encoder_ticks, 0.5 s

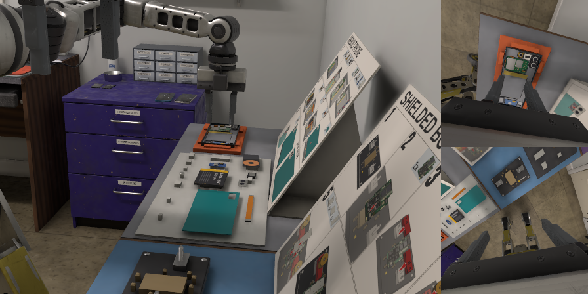R joints 122 20 -86 89 -59 104 -106, 383 -42 285, 0 0 -100, 0 -100 0, 110. L joints 67 105 -73 101 96 -83 -74, 282 551 45, 1 -2 -100, 94 35 0, 43. Torso joints 350. Base. Camera 811 -517 394, -42 85 -33, 89 45 3
3440,2270,1069,3056,1377,3236,844,110,2807,3245,1214,3193,3137,1103,1210,43,350,0,0,2048

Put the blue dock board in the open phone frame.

3440,2271,1069,3056,1377,3236,844,110,2799,3096,1290,3331,3082,1038,1494,43,350,0,0,2048
